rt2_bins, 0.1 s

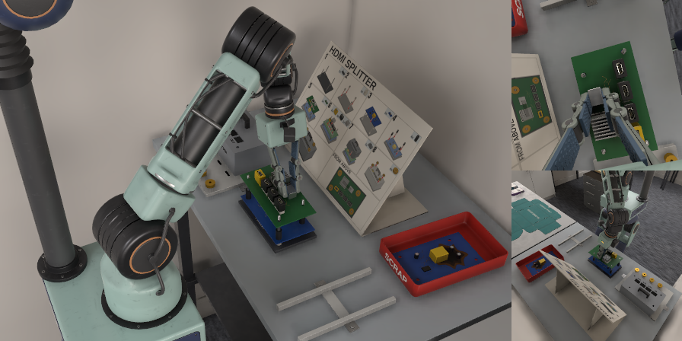R 445 227 961, 3 -22 -97, -100 -1 -3, 19. Base. Camera -137 -770 1970, 34 69 -64, 89 -45 0

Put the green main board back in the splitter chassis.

0 128 128 123 123 126 128 234 128 128 128
